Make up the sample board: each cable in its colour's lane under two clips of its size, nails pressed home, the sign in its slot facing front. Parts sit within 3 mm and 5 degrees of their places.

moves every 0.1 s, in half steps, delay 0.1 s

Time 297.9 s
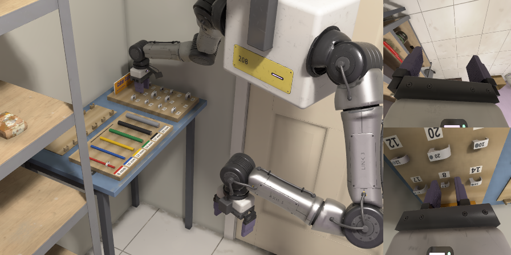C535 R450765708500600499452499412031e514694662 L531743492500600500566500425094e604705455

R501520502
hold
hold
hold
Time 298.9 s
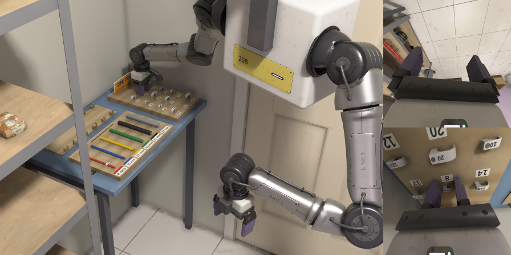C535 R450768709500600500452500412031e511694662 L531743492500600500566500425094e604705455

R500500500500500500469
hold
hold
hold
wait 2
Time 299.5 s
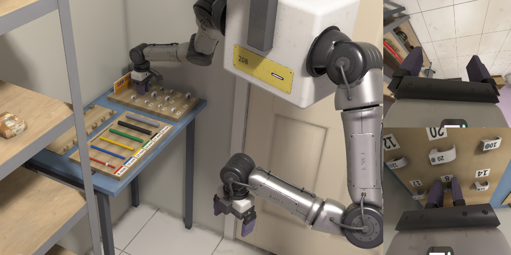C535 R450768709500600500452500412018e511694662 L531743492500600500566500425094e604705455

hold
R500484500
R499466498
R495464487
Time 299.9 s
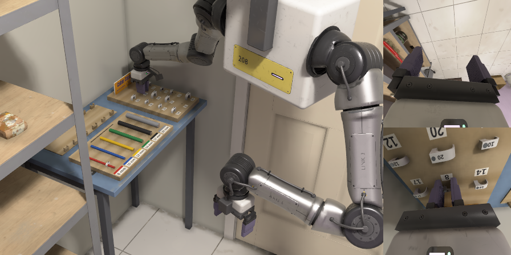C535 R450766708500600500452500412017e512694662 L531743492500600500566500425094e604705455

R491474468
R480486438
R472492412
R465498397500500500500
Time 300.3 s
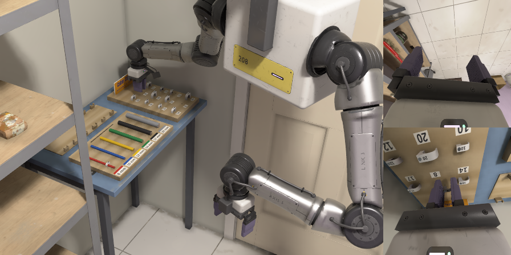C535 R447761699500600500452500412017e516695661 L532743492500600500566500425094e604705455

R465500393
R464500391
R464500391
R464502391
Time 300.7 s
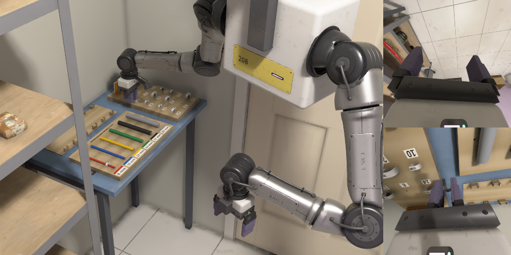C535 R440761677500600500452500412017e517701654 L531743492500600500566500425094e604705455

R464502391
R464500391
R465500393
R465500393
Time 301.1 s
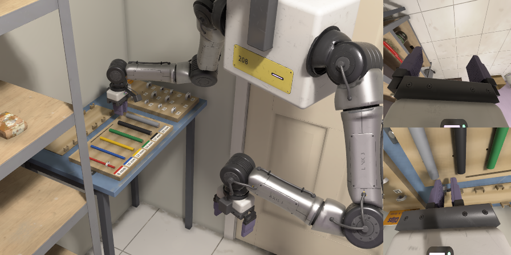C535 R432761653500600500452500412017e514707646 L531743492500600500566500425094e604705455

R465500393
R464500391
R462500392
R463500394
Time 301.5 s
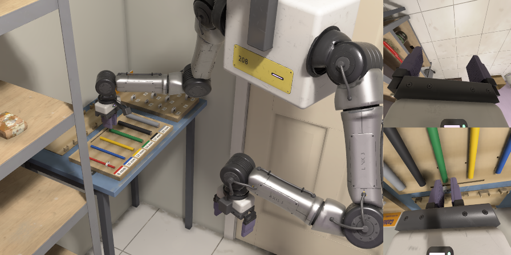C535 R425761630500600500452500412017e507712636 L531743492500600500566500425094e604705455

R465500393
R467500392
R465502393
R469504407
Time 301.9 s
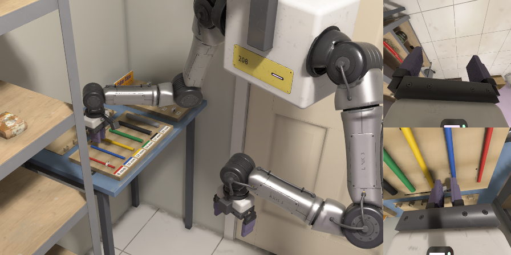C535 R417761608500600500452500412017e499715624 L531743492500600500566500425094e604705455

R474508425
R484516454
R494522478
R500518496
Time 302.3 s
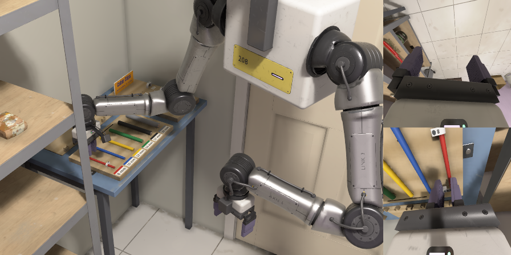C535 R412763594500600500452500412017e492716614 L531743492500600500566500425094e604705455

hold
hold
hold
hold
R500506500
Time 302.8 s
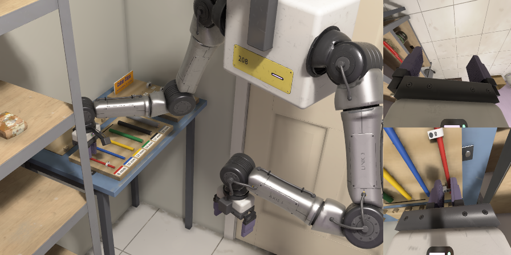C535 R412765593500600500452500412017e492716613 L531743492500600500566500425094e604705455

R500514500
R500518500
R500520500
R505524501
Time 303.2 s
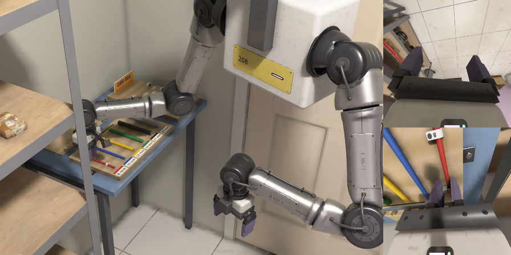C535 R412768593500600500452500412017e492716613 L531743492500600500566500425094e604705455

R510524501
R513528502
R513528502
R508512502
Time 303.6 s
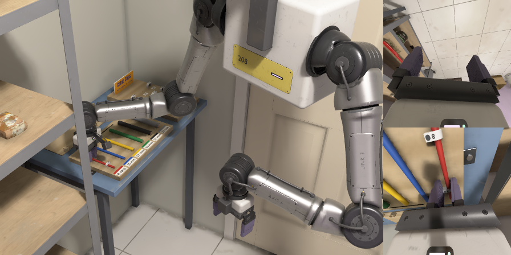C535 R412769593499600500452499412017e493716612 L531743492500600500566500425094e604705455

R503498501
R501496502
hold
hold
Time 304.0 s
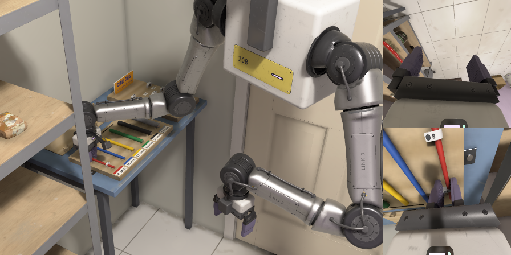C535 R412769593500600500452499412017e492716612 L531743492500600500566500425094e604706455

hold
R501500502500500500500
hold
hold
hold
R501500502500500500514
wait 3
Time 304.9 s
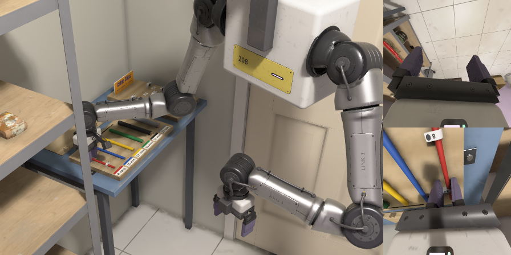C535 R412769593499600499452499412023e492716613 L531743492500600500566500425094e604705455

hold
R499500498
hold
R500488500
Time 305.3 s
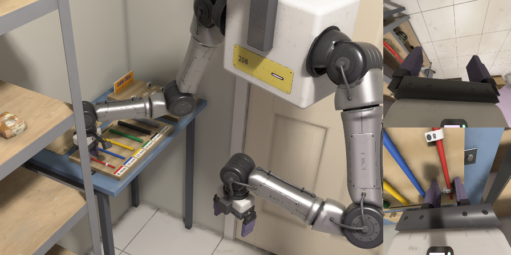C535 R412769593500600499452499412031e492716613 L531743492500600500566500425094e604705455

R501476502502502499503
R510468517
R523468535
R541478562
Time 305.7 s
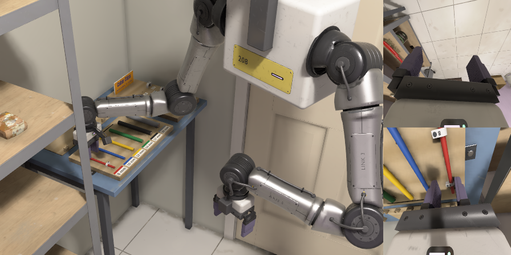C535 R414764596500600500451500413033e493716614 L531743491500600500566500425094e604705455

R554490580
R559496588
R559500588
R560500590
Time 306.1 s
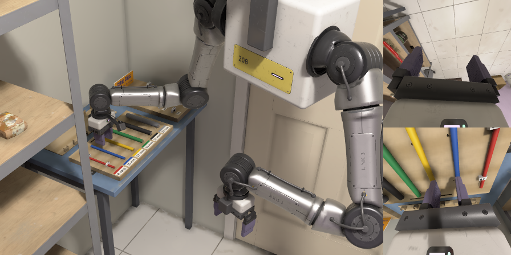C535 R425762612500600500452500413034e504716624 L531743492500600500566500425094e604705455

R560500590
R560500590
R560502590
R560502590
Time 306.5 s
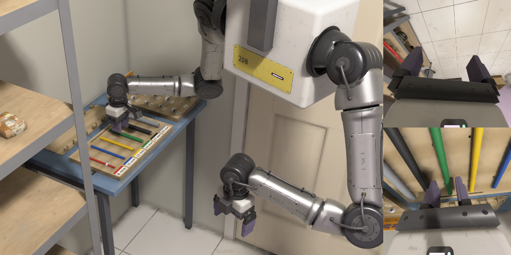C535 R437761631500600500452500413034e518713635 L531743492500600500566500425094e604705455

R560500590
R560500590
R560500590
R562500589
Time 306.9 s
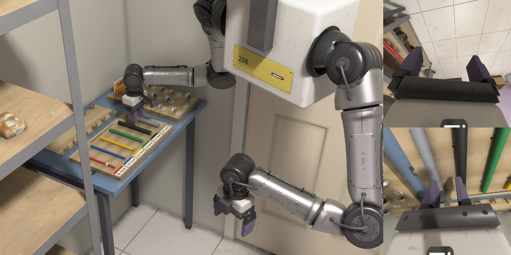C535 R450762651500600500451500413034e530707644 L531743492500600500566500425094e604705455

R559500588
R559502588
R558504587
R550514573
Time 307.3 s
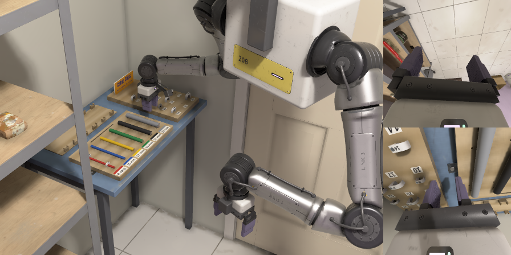C535 R463762670500600500451500413034e540701650 L531743492500600500566500425094e604705455

R538524557
R521530532
R507528512
R500518500500498500500
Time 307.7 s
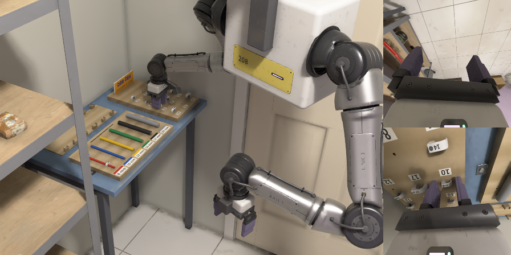C535 R470767680500600500451500413034e544698653 L532743492500600500566500425094e604705455

hold
hold
R500500500500500500466
hold
hold
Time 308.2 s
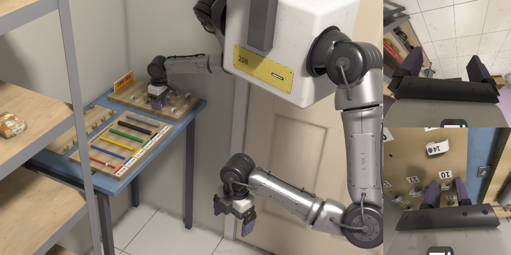C535 R470768680500600500452500412034e543698652 L531743492500600500566500425094e604705455

hold
hold
hold
hold
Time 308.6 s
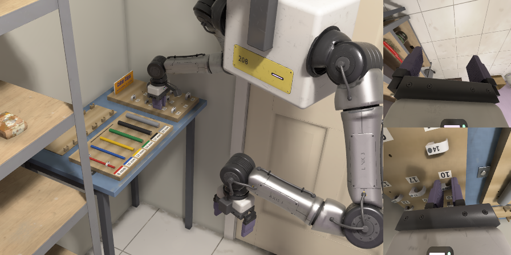C535 R470768680500600500452500412019e543698652 L531743492500600500566500425094e604705455

hold
hold
R500484500
R500466500
R495462491
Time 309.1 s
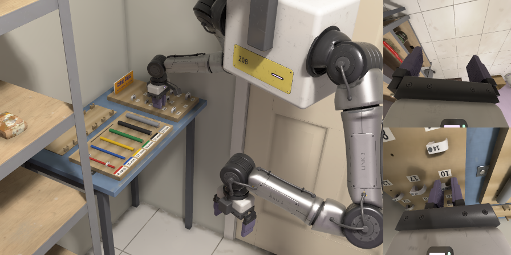C535 R470766680500600500452500412019e543698653 L531743492500600500566500425094e604705455

R490472476
R479482448
R468488422
R461492407
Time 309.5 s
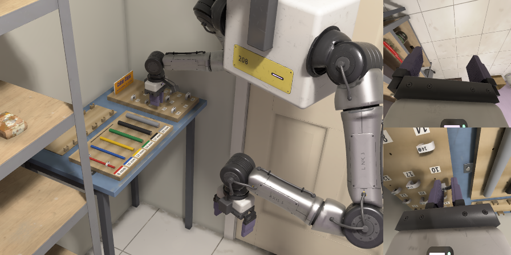C535 R467761672500600500452500412019e545697652 L532743492500600500566500425094e604705455

R460498401
R460500401
R459500399
R457500400
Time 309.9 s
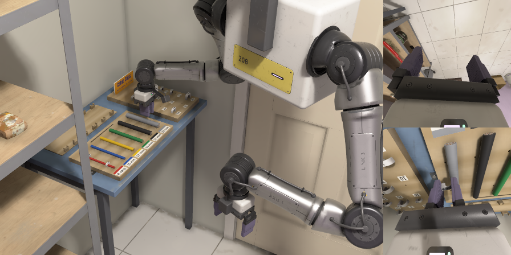C535 R458760651500600500452500412019e540703646 L531743492500600500566500425094e604705455

R458502402
R460500401
R460500401
R459500399
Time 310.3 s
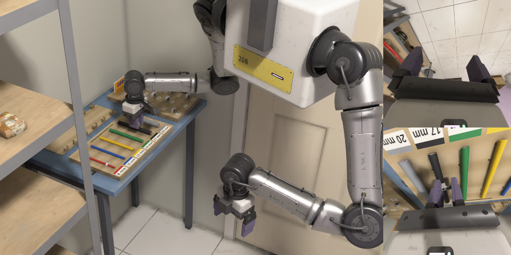C535 R449760630500600500452500412019e532710638 L531743492500600500566500425094e604705455

R459500399
R460500401
R460502405
R466508418
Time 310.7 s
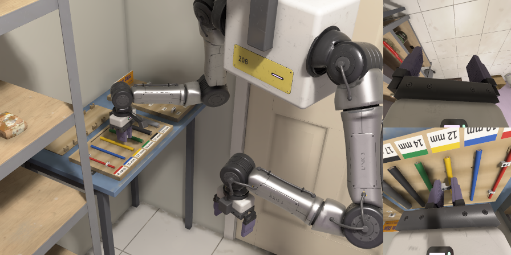C535 R441760609500600500452500412019e522716628 L531743492500600500566500425094e604705455

R473516435500502500500
R484520461
R493524483
R499518498
